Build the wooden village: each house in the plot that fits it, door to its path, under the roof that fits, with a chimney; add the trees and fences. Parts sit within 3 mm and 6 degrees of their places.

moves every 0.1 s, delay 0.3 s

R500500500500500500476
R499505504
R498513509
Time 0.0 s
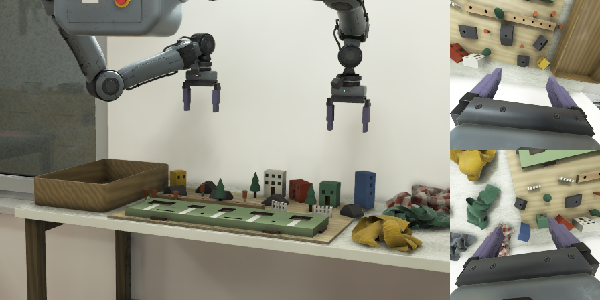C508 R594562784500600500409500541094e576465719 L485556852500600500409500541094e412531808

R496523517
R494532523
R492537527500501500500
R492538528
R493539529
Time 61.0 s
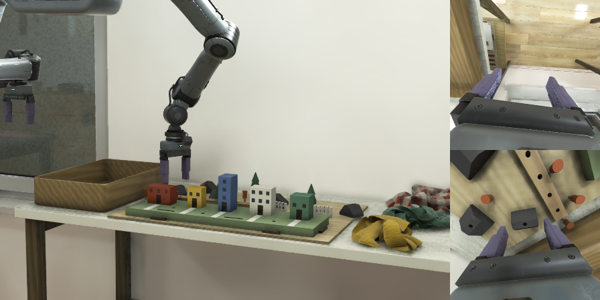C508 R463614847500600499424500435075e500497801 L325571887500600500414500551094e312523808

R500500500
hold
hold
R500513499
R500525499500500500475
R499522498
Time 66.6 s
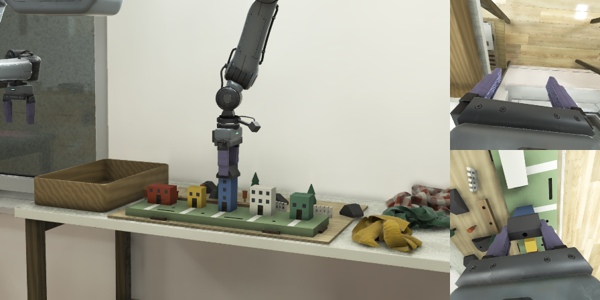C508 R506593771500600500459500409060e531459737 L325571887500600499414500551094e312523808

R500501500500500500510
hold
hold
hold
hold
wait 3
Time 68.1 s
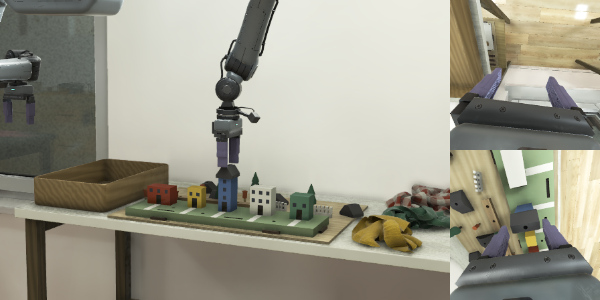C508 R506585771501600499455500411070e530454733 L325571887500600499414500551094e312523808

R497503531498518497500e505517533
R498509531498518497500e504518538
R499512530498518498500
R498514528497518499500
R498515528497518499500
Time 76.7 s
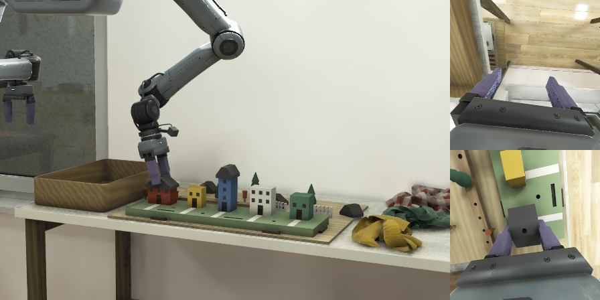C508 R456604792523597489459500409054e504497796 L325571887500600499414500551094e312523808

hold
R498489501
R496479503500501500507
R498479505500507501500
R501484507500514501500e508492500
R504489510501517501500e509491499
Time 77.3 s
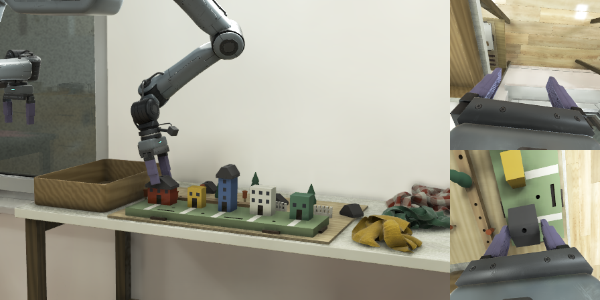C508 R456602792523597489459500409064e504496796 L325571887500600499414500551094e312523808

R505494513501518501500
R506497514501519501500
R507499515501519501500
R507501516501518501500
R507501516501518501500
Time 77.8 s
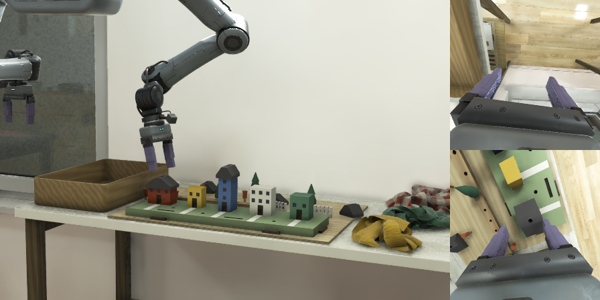C508 R457594797518597485438500422071e509492796 L325571887500600499414500551094e312523808

R507502515501518501500
R507502515502518501500
R507503515502518501500
R507503515502518501500
R507503516502518501500e503497498
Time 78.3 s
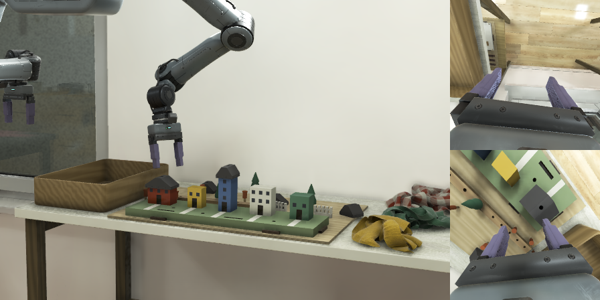C508 R461595806511598482414500448071e512490792 L325571887500600499414500551094e312523808

R507503516501518500500
R507503517501518500500
R506504516502518501500
R507504515502518500500
R507504515502518500500
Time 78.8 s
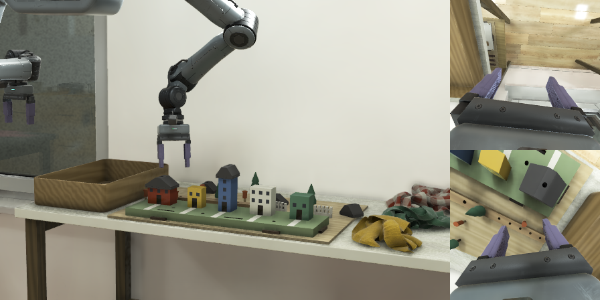C508 R465596814503598483402500481071e514489790 L325571887500600499414500551094e312523808

R506504516502518500500
R507504516502518500500
R507504516502518499500
R508504516501519499500
R507504516501518500500e499501502
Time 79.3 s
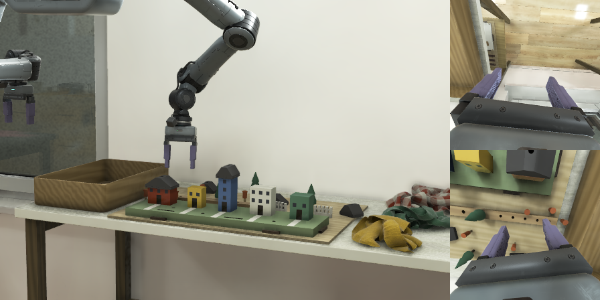C508 R469598823497599486401500516071e514490788 L325571887500600499414500551094e312523808

R507505516502518500500e499501502
R507504516502518499500
R507504515501518499500
R507504516501518499500
R508504516502518499500
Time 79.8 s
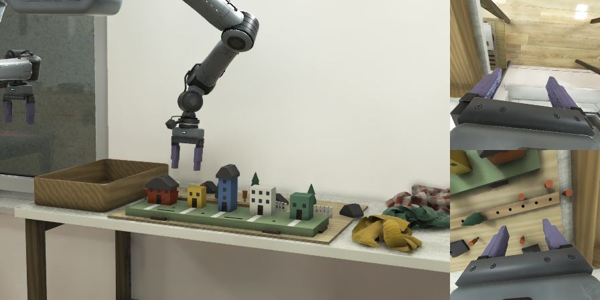C508 R473601832494599490413500549071e514491789 L325571887500600499414500551094e312523808

R508504516502518499500
R508505515501518498500
R507505516501518498500
R507504516501518499500
R509504516501518499500
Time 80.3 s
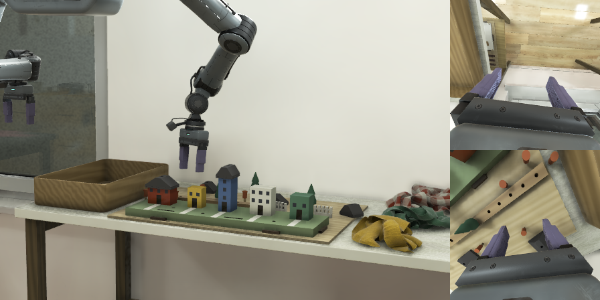C508 R477603840493600495435500576071e511493789 L325571887500600499414500551094e312523808

R508505516501518498500
R507505515501518498500e489510501
R507505515501518499500e486514498
R508505515500518499500e484515499
R508505516500518498500e483515501
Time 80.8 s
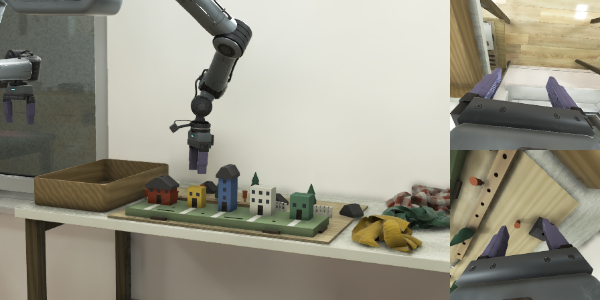C508 R482606849495600498465500594071e507496792 L325571887500600499414500551094e312523808

R508506516500518498500e482513502
R508507514500518498500e482512503
R508507514500518498500e482511504
R507508514500518498500e481509505
R505511510500514498500e483507505
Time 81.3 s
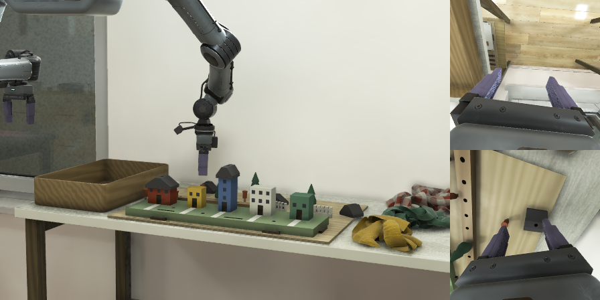C508 R486609858497600500500500600071e498504792 L325571887500600499414500551094e312523808

R503512505500509499500e486506503
R501508501e492505500
R500503500e496503498
R501500501501500499500e498502497
R500500501e498503497
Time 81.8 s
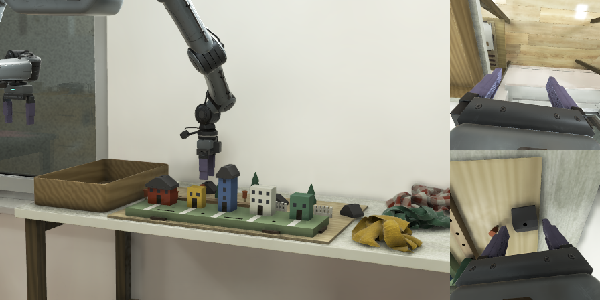C508 R490614863500600500528501596071e489509796 L325571887500600499414500551094e312523808

Re498503497
hold
hold
hold
hold
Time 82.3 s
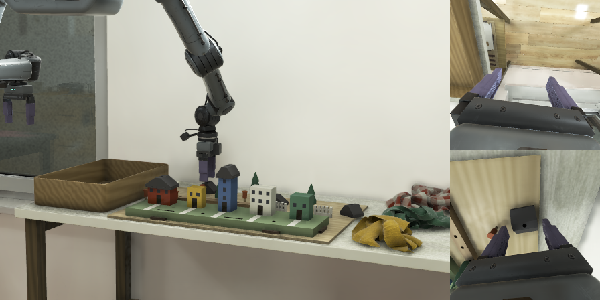C508 R490615863500600500529500596071e487510794 L325571887500600499414500551094e312523808

R500513500
R500525499500501500475
R499521499
R500510500500500500500
R502504501
R500501500
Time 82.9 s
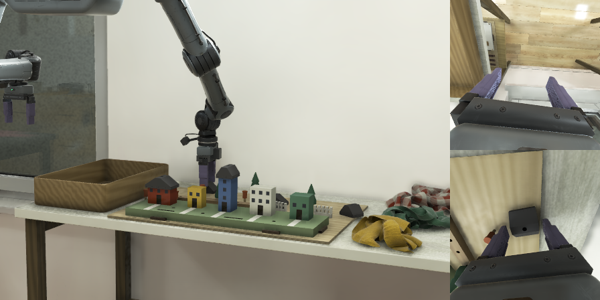C508 R490620863500600500529500596071e484510797 L325571887500600499414500551094e312523808

hold
hold
hold
hold
R500490499
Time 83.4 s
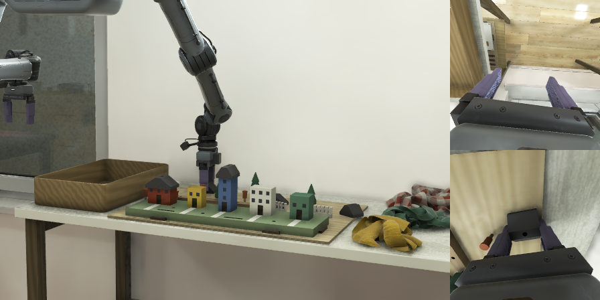C508 R490623863500600500529500596056e482509800 L325571887500600499414500551094e312523808

R502478495e513507475
R510472483500501500500e515513459
R518472471e511516450
R524476462500501500500e504515448
R527481458500502500500e502511452
R527486456e504506457
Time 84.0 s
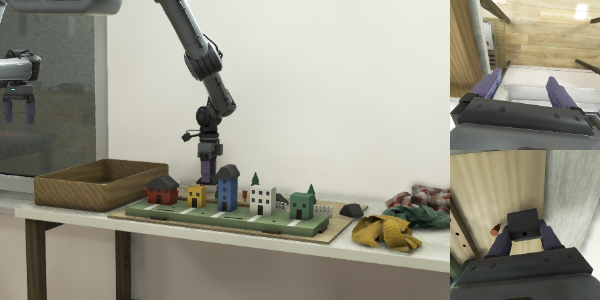C508 R492614858500600500530500595056e487513789 L325571887500600499414500551094e312523808

R527489456e501504461
R527491456499501500500
R526492456499502500500
R527491456500502500500
R527492456
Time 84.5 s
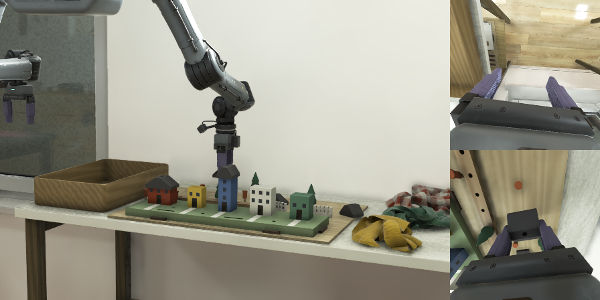C508 R506605835500600500532500595056e488518763 L325571887500600499414500551094e312523808

R526492456500501500500
R526492457
R527492456500502500500
R527491456
R526491457500501501500
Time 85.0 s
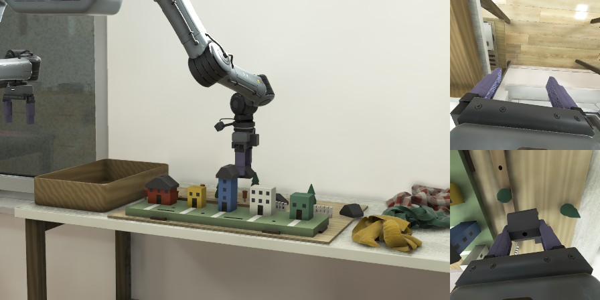C508 R521599808501600500534499594056e493513740 L325571887500600499414500551094e312523808

R526492457499501501500
R526492456499502500500e509480473
R526491456e511476472
R527491456500501500500e508477475
R527492457e505480479
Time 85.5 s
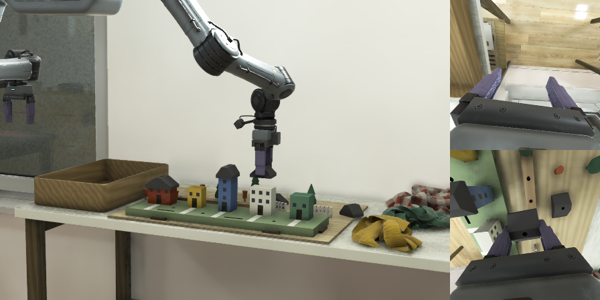C508 R535595783500600500537500593056e497503724 L325571887500600499414500551094e312523808

R526495456500501500500
R526498456500502499500
R526503458
R523510462499501500500
R516516475
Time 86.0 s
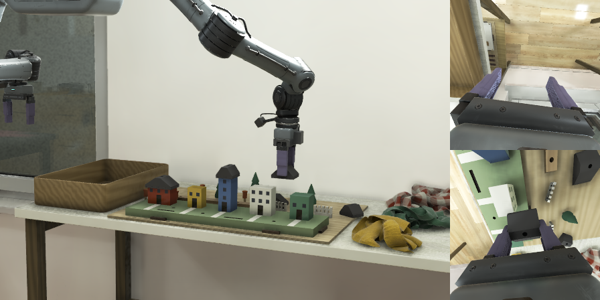C508 R550591759500600500540500592056e500493712 L325571887500600499414500551094e312523808

R507517490
R500512498
hold
R500501499
hold
